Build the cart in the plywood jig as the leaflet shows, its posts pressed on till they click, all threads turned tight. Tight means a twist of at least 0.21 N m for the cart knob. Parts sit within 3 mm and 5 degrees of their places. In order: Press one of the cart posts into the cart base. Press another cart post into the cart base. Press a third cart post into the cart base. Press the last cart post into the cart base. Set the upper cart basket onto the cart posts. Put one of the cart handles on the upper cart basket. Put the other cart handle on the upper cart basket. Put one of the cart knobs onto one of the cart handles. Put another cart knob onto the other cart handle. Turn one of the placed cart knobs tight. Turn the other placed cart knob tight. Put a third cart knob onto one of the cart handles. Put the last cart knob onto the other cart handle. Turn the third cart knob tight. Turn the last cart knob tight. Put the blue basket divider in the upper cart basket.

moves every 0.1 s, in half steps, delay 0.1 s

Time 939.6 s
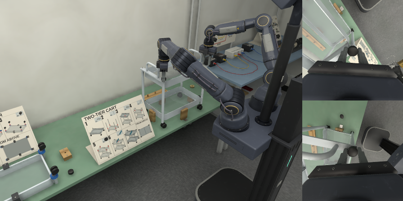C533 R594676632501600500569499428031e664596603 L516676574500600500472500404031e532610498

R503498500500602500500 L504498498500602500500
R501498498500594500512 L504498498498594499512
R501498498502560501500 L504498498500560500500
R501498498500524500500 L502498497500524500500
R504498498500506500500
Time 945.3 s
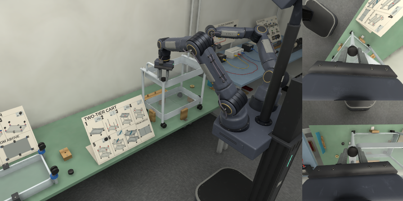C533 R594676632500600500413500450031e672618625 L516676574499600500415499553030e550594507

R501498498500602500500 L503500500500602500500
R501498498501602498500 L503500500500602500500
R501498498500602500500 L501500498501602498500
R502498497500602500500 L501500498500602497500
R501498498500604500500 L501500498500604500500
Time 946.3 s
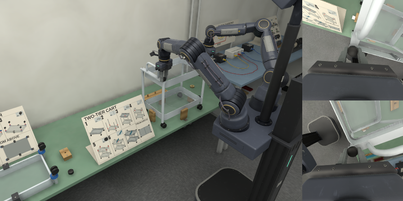C533 R594676632500600500485500599031e670606615 L516676574500600500579500561030e542600502

R501498498500604500500 L503500500500604500500
R501498498500602500500 L503500500500602500500
R501498498500602500500 L503500500500602500500
R501498498500604500500 L503500500500604500500
R501498498499604502500 L503500500500604500500
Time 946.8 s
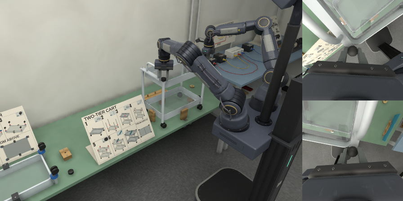C533 R594676632500600501566499575031e669603612 L516676574500600500598500479030e539602501

R501498498499602502500 L503500500500602500500
R501500498500604500500 L503500500498604499500
R501498498500604500500 L503500500498604499500
R501498498499604502500 L504500498500604500500
R501498498499604502500 L504500498498602499500
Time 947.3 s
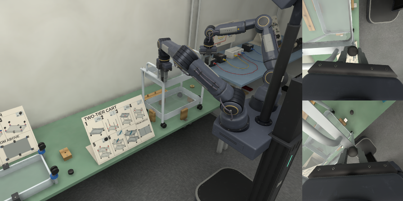C533 R594676632501600500598499478031e666598606 L516676574500600500529500404030e534608498

R501498498500604500500 L503500500498604499500
R501498498500604500500 L504500498498602499500
R501498498500604500500 L504500498498602499500
R501500498500602500500 L501500498498604499500
R501498498500594500512 L501500498500594500512
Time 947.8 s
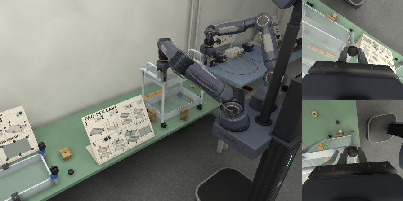C533 R594676632500600499536499407031e663595601 L516676574500600500437500422030e529613497

R501498498500562500500 L501500498500560500500
R503498500500526500500 L504500498500526500500
hold
R504500498
hold
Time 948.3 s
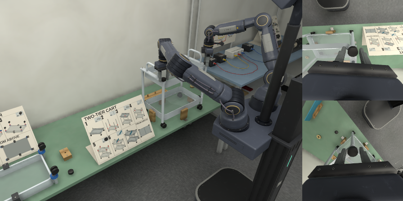C533 R594676632500600499499499400043e662594600 L516676574500600500413500451042e528615497

hold
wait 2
R501498498500458500500 L501498498500458500500
R501498498500414500500 L501498498500414500500
R503500500500396500500 L503498500500396500500
R503500500502396501500 L503498500500396500500
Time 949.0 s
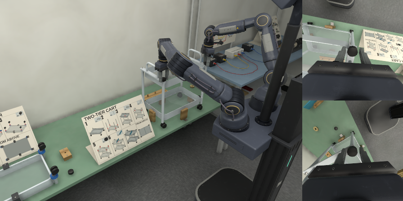C533 R594676632500600499539499408043e664596603 L516676574500600500440500420042e530612497

R503498500502396501500 L503498500500396500500
R503498500500398500500 L501498498500398500500
R503500500500398500500 L501498498500398500500
R503500500500396500500 L503498500500398500500
R503498500500396500500 L504498498499398502500
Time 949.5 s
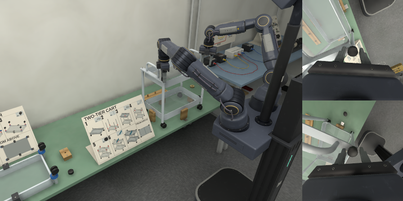C533 R594676632500600500598500481043e666599607 L516676574501600499532499405042e535607499

R501498498500398500500 L501498498500398503500
R501498498500398500500 L503498500502398501500
R501498498500396500500 L501498498500396500500
R503500500500398500500 L501498498500398500500
R501500498499398502500 L503498500500398500500
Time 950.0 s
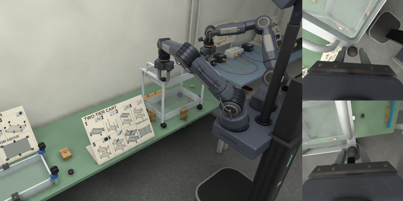C533 R594676632501600500571499570043e668603612 L516676574501600500596499472042e539603501

R502498497499396502500 L504498498500398500500
R504498498500396500500 L501498498502396501500
R501500498500398500500 L501498498500398503500
R501500498500396500500 L501498498499398502500
R503498500500396500500 L503498500500396500500
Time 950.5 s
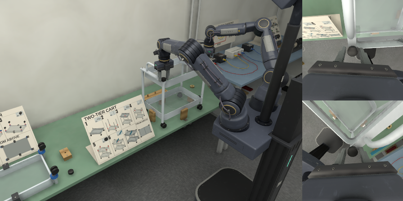C533 R594676632500600500482500598043e671608617 L516676574500600500577500563042e543599503

R501500498500398500500 L501498498500398500500
R501500498500398500500 L502500497500400500500
R501498498500396500500 L501500498500398500500
R503498500500396500500 L503498500500396500500
R501498498500398500500 L501498498499398502500
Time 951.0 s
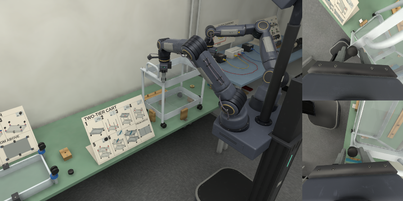C533 R594676632500600500409500541043e672613621 L516676574500600500492500600042e547596505

R502500497500396500500 L501498498499396502500
R502500497500396500500 L501498498502398501500
R503500500500400500500e500532520 L501498498502400501500
R503498500500396500500 L502498497500396500500
R501500498500398500500 L504498498500398500500
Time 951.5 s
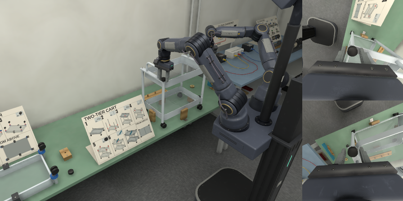C533 R594676632500600500415500448043e673620626 L516676574500600500414499550042e551594507

R501498498500404500460 L501498498500404500460
R501498498500438500460 L501500498500438500460
R501498498500476500460 L501500498500476500460
hold
R501500498500500500461
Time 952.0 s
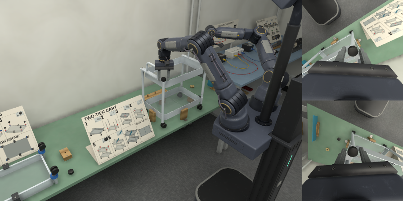C533 R594676632500600500457499410032e672623627 L516676574500600500400500495039e552593509

L503498500500500500468
hold
hold
hold
R501500498500542500500 L501498498500536500500
R501500498500586500500 L501498498500570500500
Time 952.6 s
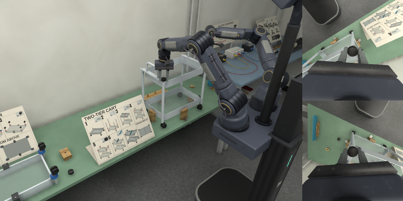C533 R594676632500600500446500416031e672622627 L516676574500600500400500506031e552593508

R501500498500602500500 L501498498500584500500
R501500498500602500500 L503498500500584500500
R501500498500604500500 L503498500500586500500
R501500498500604500500 L504498498500586500500
R501500498500604500500 L502498497500584500500
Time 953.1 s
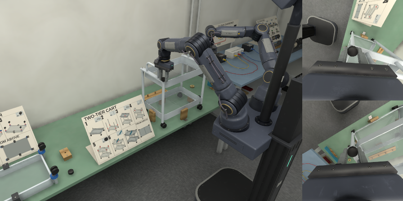C533 R594676632500600500401500487031e672617624 L516676574499600500428499570031e549595507

R501500498500604500500 L501498498500584500500
R501500498500604500500 L503498500500586500500
R503500500500602500500 L503498500500584500500
R503500500500602500500 L503498500500584500500
R501500498500604500500 L503498500500584500500
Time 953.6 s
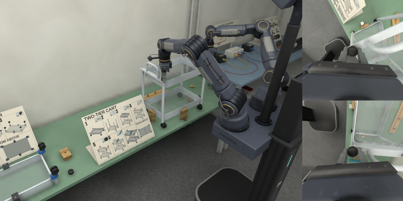C533 R594676632500600500440500580031e671610618 L516676574500600501507499600031e546597504

R501500498500604500500 L501498498500584500500
R502500497500604500500 L501498498498586499500
R502500497500604500500 L501498498498586499500
R501500498500600500500 L503498500500582500500
R501500498500604500500 L503498500500586500500
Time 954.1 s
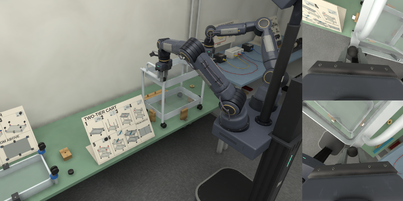C533 R594676632500600501524499597031e670605615 L516676574500600500571500570031e543599503

R502500497500602500500 L501498498500584500500
R502500497500602500500 L503498500500584500500
R501500498500600500500 L503498500500580500500
R501500498500574500500 L503498500500560500500
R501500498499548502500 L503498500500540500500
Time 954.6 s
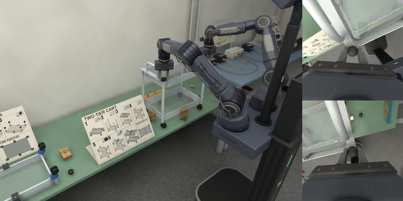C533 R594676632501600500594499535031e667601609 L516676574500600500600500498031e539602501

R501500498499536502500 L503498500500530500500
R501500498500534500500 L503498500500528500500
R501500498500534500500 L503498500500528500500
R501500498500538500500 L503498500500530500500
R502500497500562500500 L503498500500550500500
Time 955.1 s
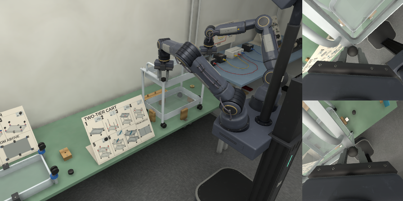C533 R594676632501600500600499500031e666599608 L516676574500600500595500470031e538603500

R502500497500588500500 L503498500500572500500
R501500498500598500500 L504498498500582500500
R501500498500604500500 L502498497500586500500
R501500498500602500500 L503498500500584500500
R501500498500602500500 L503498500498584499500
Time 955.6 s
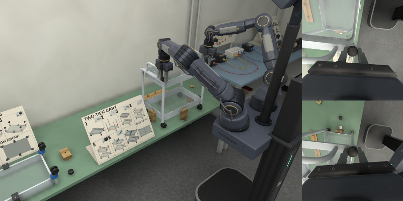C533 R594676632500600500562500422031e664596603 L516676574500600500550500413031e535606499

R501500498500604500500 L503498500498586499500
R501500498500594500512 L504498498500578500512
R501500498500562500500 L504498498500550500500
R501500498500524500500 L503498500498518499500
L503498500498504499500
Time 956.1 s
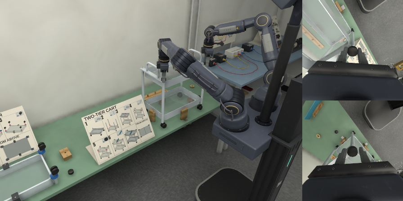C533 R594676632500600500500500400043e662595600 L516676574500600500497500400039e533609498

hold
hold
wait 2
R503498500500456500500 L501498498500456500500
R503498500500410500500 L501498498500412500500
R503500500500394500500 L504498498502394501500
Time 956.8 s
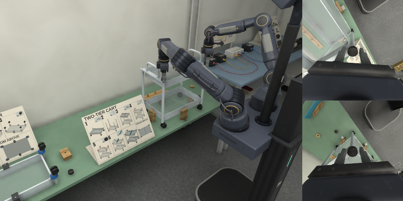C533 R594676632500600500512499401043e662595601 L516676574500600499509499400043e533609499

R503500500500394500500 L504498498502394501500
R504498498502394501500 L501498498500394500500
R503498500500396503500 L503498500500394500500
R501498498500394500500 L503498500500392500500
R501498498500394500500 L501498498500396500500
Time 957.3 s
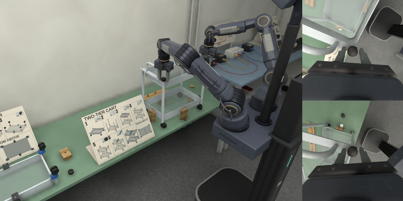C533 R594676632500600500590500457043e666598606 L516676574501600500589499454043e537604500

R501500498500392500500 L501500498499394502500
R503500500500400500460 L501498498500400503460
R503498500500438500460 L503498500502436501460
R501498498500474500460 L504498498500474500460
R502500497500494500460
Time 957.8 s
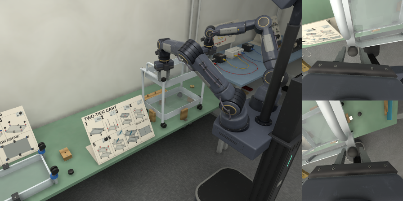C533 R594676632500600500591500542034e668601610 L516676575500600501592499539043e541600502

L501500498500500500500
R501500498 L501500498500500500468
hold
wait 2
R501500498500502500500
R501500498500506500500 L503500500500504500500
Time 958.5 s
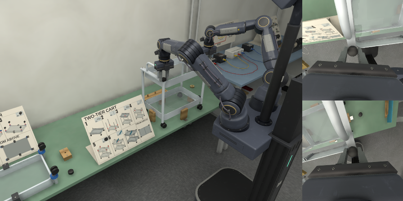C533 R594676632501600500590500543031e668601610 L516676574500600500592500540031e541600502

R501500498500518500500 L503500500500518500500
R501500498500530500500 L501500498500532500500
R501500498500536500500 L501500498500536500500
R501500498500538500500 L503500500500538500500
R501500498500538500500 L503500500500538500500
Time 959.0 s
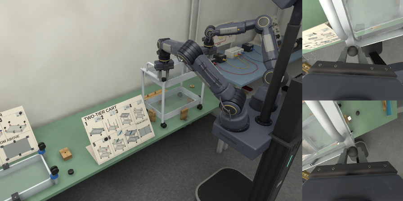C533 R594676632500600500598500521031e667600609 L516676574500600500598500518031e540601501

R501500498500538500500 L503500500500538500500
R501500498500538500500 L503500500500538500500
R501500498500538500500 L503500500500538500500
R501500498500536500500 L503500500500540500500
R501500498500536500500 L503500500500540500500
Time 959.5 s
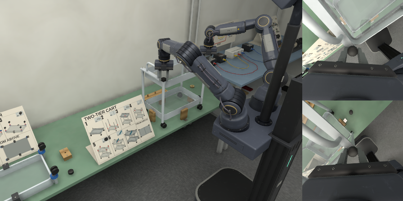C533 R594676632500600500599500486031e666599607 L516676574500600500599500483031e539603501

R501500498500538500500 L503500500500540500500
R501500498500536500500 L503500500500538500500
R501500498500528500500 L503500500500530500500
R501500498500520500500 L503500500500520500500
R501500498500514500500 L503500500500514500500
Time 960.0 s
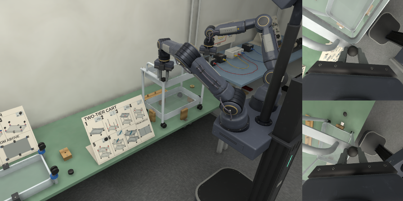C533 R594676632500600500591500459031e666598606 L516676574500600500590500456031e538604500

R501500498500514500500 L501500498500514500500
R501500498500514500500 L501498498500516500500
R501500498500514500500 L501498498500516500500
R501500498500514500500 L503498500500514500500
R501500498500514500500 L503498500500514500500
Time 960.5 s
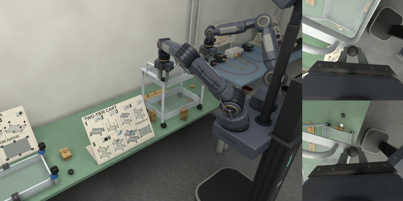C533 R594676632500600500585500447031e665598605 L516676574500600500583500445031e537604500

R501500498500514500500 L503498500500516500500
R501500498500514500500 L502498497501516498500
R501500498500514500500 L502498497501514498500
R501500498500514500500 L502498497500514500500
R503500500500514500500 L503498500500516500500
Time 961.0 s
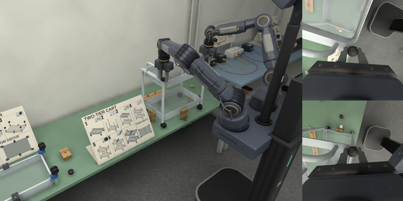C533 R594676632500600500579500439031e665597605 L516676574501600500577500436031e536605500

R503500500500516500500 L503498500500516500500
R501498498500496500500 L501498498500494500500
hold
hold
hold
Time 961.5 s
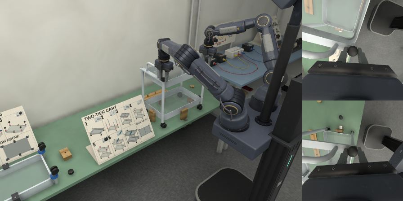C533 R594676632500600500577500436031e665597604 L516676574501600500575500434031e536605500

hold
L503498500502526501500
L504498501502550501500
L504498498499538502500
hold
L503498500500504500500
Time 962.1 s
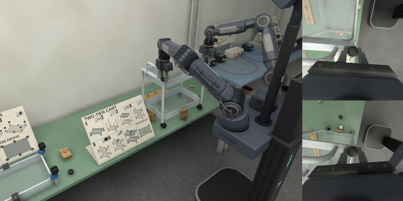C533 R594676632500600500577499436031e665597604 L516676574500600500558500419031e536606499

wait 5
L504498501
hold
hold
L504498501500526500500
L504498501500548500500
L503498500500540500500
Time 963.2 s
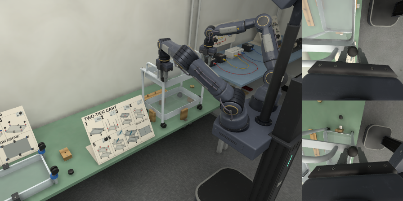C533 R594676632500600500577499437031e665597605 L516676575500600500547500412031e535607499

hold
hold
R503498500500500500515 L501498498500502500515
hold
hold
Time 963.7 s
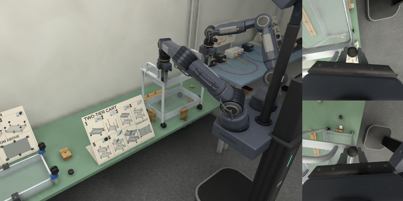C533 R594676632500600500577499437031e665597605 L516676575500600500536500407031e534607499

hold
hold
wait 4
R501492498 L501492498
R501484498 L501484498
R502468497 L501468498
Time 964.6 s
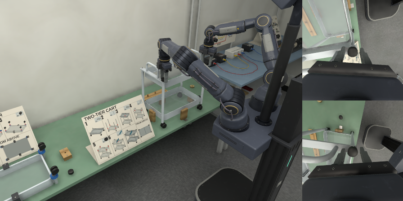C533 R594675632500600499577499437046e665597604 L516675575500600500536500407045e535607499

R506460499 L501458496
R515468504500498500500 L497458488502494501500
R524484511500496500500 L489464474500490500500
R540514517500494500500 L475480454500482500500
R553542522499492502500 L463496435500476500500
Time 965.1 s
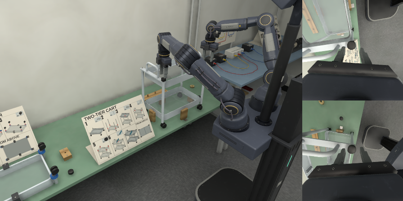C533 R598669634500600500579500438046e669595603 L514666571500600500541500409045e538603494

R562562527499490502500 L452506427500472500500
R567570530500490500500 L445508427500468500500
R567572530500490500500 L445508437500470500500
R569572531499490502500 L449506447500474500500
R569572531499488502500 L463502463500482500500
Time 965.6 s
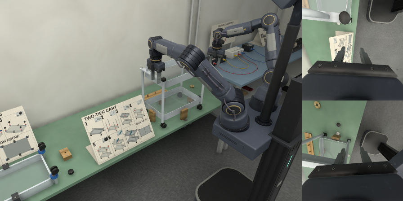C533 R615687642500600499584499446046e678597607 L500668553500600500564500423045e540601485

R570574530500488500500 L478500476499488502500
R567572527500490500500 L491500488
R570576530500490500500 L498498496
R566574529502490501500 L503498500500500500500
R565576526502490501500
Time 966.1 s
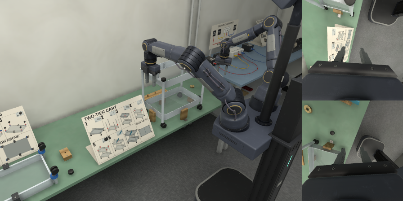C533 R631705650500600498589499454046e683602612 L495668548500600500569500428045e540601484

R565576526500490500500
R564574525499490502500 L501498498
R564576525499490502500
R564574525500490500500
R560568523500490500500
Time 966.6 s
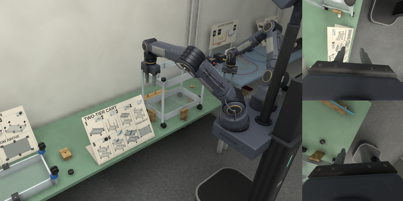C533 R650729658499600497593500464046e690615622 L495668549500600500569500428045e540602484

R553558519502492501500
R538542513
R521524508500498500500
R509510502500498500500
hold
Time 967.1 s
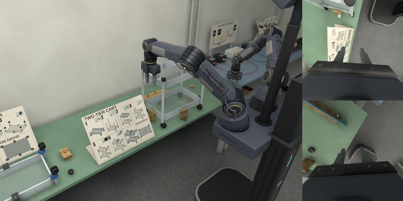C533 R660741662499600497595500468046e694622625 L495668549500600500569500428045e540602484

R501498498
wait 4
L500500497
hold
hold
hold
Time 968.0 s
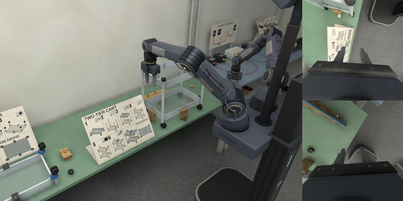C533 R660741662499600497595500469046e694622625 L495668548500600500569500428045e540602484

B502502500
B508508500
B516516500
B524525500
B531532500
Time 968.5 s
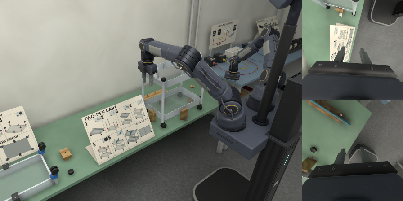C533 R652741663498600497595501469046e685622627 L487668550499600500569500428045e531602485

B537538500
B541542500
B545545500
B545545500
B544546499
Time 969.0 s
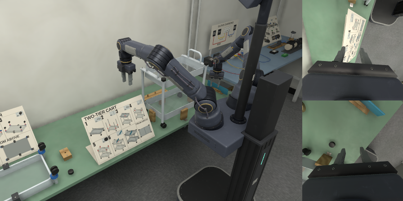C533 R619741668499600497595500469046e654622631 L454668554500600500569500428045e499602490

B543544499
B538539500
B533534501
B527528500
B520520500
